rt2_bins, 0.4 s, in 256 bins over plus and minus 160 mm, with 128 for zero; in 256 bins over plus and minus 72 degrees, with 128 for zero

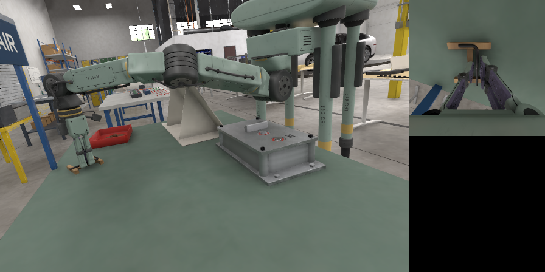R 810 -325 887, 0 0 -100, -10 99 0, 13. Base. Camera 941 471 1139, -60 -74 -30, -75 65 -12

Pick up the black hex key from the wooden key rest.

0 128 129 128 112 127 128 227 128 128 128
